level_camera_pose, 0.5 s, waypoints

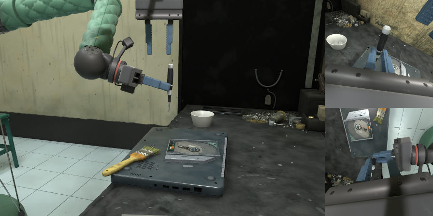R -8 30 739, 0 100 0, -100 0 1, 36. L 9 129 774, 95 30 0, 3 -11 -99, 14. Camera 292, 0 24 97, 100 0 0
R498508435500600500400500501036 L502532444595530500503489401014

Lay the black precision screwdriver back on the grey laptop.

R481505412500600501400500501036 L504533443590544501525451417001
